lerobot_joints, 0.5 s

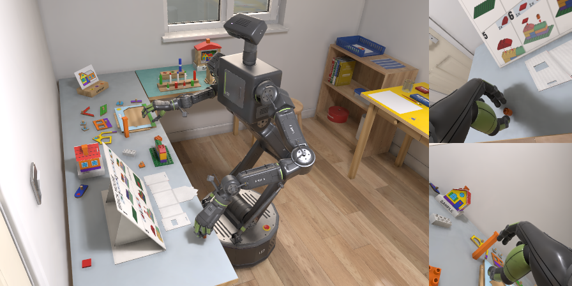R joints -39 31 10 131 -39 -31 60, 378 -381 111, 64 -30 -71, 73 -6 68, 55, tips 15 12 124, 24 81 125, 6 81 125, -10 40 66, -22 39 60. L joints 30 65 -45 92 49 -46 33, 508 414 36, 0 -1 -100, -100 -7 0, 23, tips 15 -27 124, 23 -65 126, 6 -66 125, -10 -40 66, -21 -39 59. Torso joints 396. Base. Camera 1033 1226 1109, -47 -68 -56, -84 54 3
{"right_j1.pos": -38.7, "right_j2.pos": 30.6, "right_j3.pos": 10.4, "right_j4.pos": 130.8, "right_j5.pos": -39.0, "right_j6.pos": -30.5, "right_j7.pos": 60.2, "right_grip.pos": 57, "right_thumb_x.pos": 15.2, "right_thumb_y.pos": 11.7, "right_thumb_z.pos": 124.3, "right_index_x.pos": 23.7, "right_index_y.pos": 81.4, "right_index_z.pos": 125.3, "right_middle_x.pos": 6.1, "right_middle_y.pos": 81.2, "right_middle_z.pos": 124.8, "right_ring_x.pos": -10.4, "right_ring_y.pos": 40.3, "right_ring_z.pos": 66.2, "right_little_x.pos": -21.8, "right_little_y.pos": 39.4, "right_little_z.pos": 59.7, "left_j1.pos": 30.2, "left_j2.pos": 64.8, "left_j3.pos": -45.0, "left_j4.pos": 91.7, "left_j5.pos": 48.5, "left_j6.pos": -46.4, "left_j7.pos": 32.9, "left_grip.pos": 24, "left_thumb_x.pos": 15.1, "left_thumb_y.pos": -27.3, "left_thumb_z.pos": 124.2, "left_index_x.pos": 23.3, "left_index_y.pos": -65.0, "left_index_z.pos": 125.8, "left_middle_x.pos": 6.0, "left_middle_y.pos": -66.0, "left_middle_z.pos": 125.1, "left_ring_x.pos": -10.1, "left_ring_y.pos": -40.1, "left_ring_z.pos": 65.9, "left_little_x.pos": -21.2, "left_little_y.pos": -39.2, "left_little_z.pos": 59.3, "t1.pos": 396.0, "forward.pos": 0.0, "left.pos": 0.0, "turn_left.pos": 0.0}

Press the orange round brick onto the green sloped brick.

{"right_j1.pos": -38.7, "right_j2.pos": 30.5, "right_j3.pos": 10.4, "right_j4.pos": 130.8, "right_j5.pos": -39.0, "right_j6.pos": -30.5, "right_j7.pos": 60.2, "right_grip.pos": 57, "right_thumb_x.pos": 15.3, "right_thumb_y.pos": 11.8, "right_thumb_z.pos": 124.3, "right_index_x.pos": 23.6, "right_index_y.pos": 81.5, "right_index_z.pos": 125.3, "right_middle_x.pos": 6.1, "right_middle_y.pos": 81.1, "right_middle_z.pos": 124.8, "right_ring_x.pos": -10.5, "right_ring_y.pos": 40.3, "right_ring_z.pos": 65.4, "right_little_x.pos": -21.5, "right_little_y.pos": 39.4, "right_little_z.pos": 59.7, "left_j1.pos": 29.0, "left_j2.pos": 63.2, "left_j3.pos": -45.5, "left_j4.pos": 89.3, "left_j5.pos": 47.1, "left_j6.pos": -44.1, "left_j7.pos": 32.7, "left_grip.pos": 2, "left_thumb_x.pos": 16.1, "left_thumb_y.pos": -41.4, "left_thumb_z.pos": 121.6, "left_index_x.pos": 22.5, "left_index_y.pos": -52.6, "left_index_z.pos": 124.2, "left_middle_x.pos": 6.0, "left_middle_y.pos": -55.3, "left_middle_z.pos": 123.3, "left_ring_x.pos": -10.2, "left_ring_y.pos": -40.2, "left_ring_z.pos": 65.0, "left_little_x.pos": -21.2, "left_little_y.pos": -39.2, "left_little_z.pos": 58.3, "t1.pos": 396.0, "forward.pos": 0.0, "left.pos": 0.0, "turn_left.pos": 0.0}
